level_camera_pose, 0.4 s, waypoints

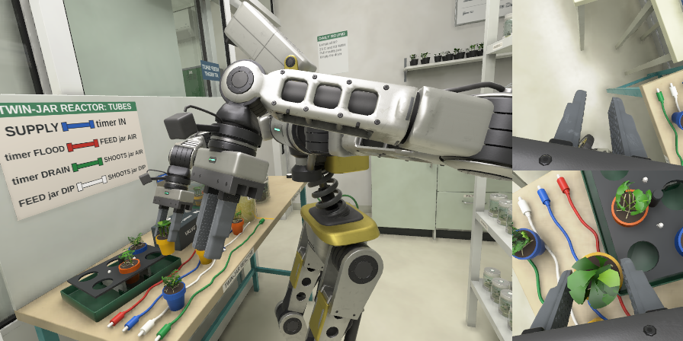R -268 288 664, -27 90 -34, -79 0 62, 49. L -79 160 326, -34 91 -24, -58 0 81, 25. Base. Camera 408, -2 21 98, 99 10 0
R433572416473590466421500562049 L480540331466591476442500581025 B500500500

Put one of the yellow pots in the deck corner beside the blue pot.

R419568424471590468426500567048
